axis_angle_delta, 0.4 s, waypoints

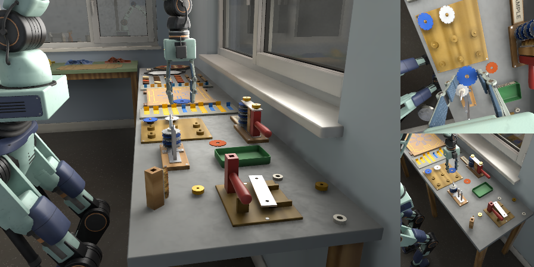R 474 55 148, 1 1 -100, 100 0 1, 56. Base. Camera 366 -1000 384, 15 93 -33, 99 -16 -1

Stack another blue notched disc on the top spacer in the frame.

position: -4.3 -8.0 -0.7; rotation: -0.61 0.79 -0.10 0.4; gripper: 5.0
base: 0.0 0.0 0.0
